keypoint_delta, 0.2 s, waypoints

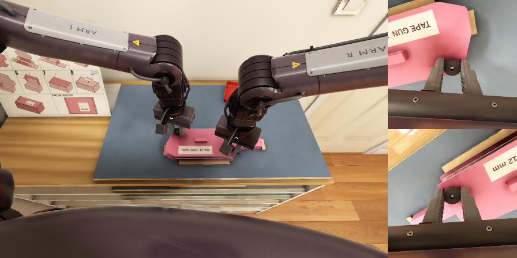R 118 504 249, 0 100 0, -90 0 44, 24. L -56 503 311, 1 100 0, -94 0 33, 24. Base. Camera 586, 0 84 54, 100 0 0

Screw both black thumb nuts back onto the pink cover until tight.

R500503500472499503526499497 L500503499527499500472499500 B500500500
